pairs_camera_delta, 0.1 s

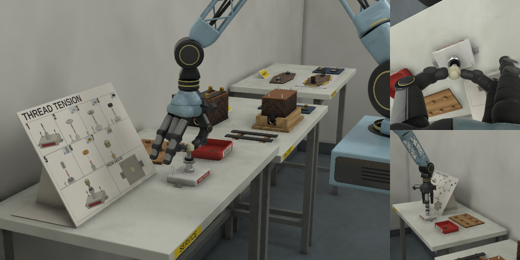R -18 55 1635, 0 96 27, -73 18 -66, 23, tips 0 -26 158, 30 106 171, 0 20 160, -30 103 172. Camera 578, 0 -96 -27

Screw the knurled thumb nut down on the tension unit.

position x=+0 y=-1 z=+0 rotation rx=-0.1 ry=+25.6 rz=+7.0 grip=-15 thumb thumb_x=+0 thumb_y=+7 thumb_z=-3 index index_x=+0 index_y=-4 index_z=+2 middle middle_x=+0 middle_y=-11 middle_z=-5 ring ring_x=+0 ring_y=-4 ring_z=+2
